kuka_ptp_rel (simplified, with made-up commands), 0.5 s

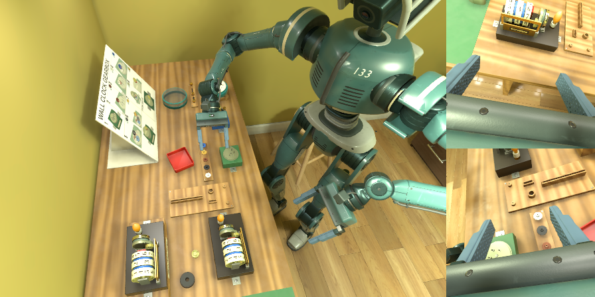R joints 21 60 -36 113 -92 42 -35, 456 -172 117, 40 72 -58, 87 -49 -1, 80. L joints 84 81 -104 138 -146 42 55, 423 224 167, 68 -32 -66, -44 -90 -2, 110. Torso joints 464. Base. Camera 820 343 912, -38 -48 -79, -80 60 2

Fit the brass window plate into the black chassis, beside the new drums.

END
